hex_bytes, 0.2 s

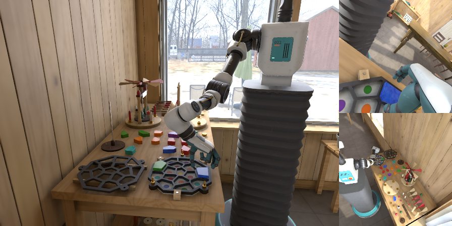R 133 438 747, 2 100 -1, 99 -2 -11, 62, tips 15 7 125, 24 85 126, 6 84 125, -10 40 60, -22 40 55. Base. Camera 489, 0 29 96, 100 0 0

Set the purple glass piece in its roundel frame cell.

9DF7B77C481D7F57B05C28008008008008008008008008008008008008087F681B800800800
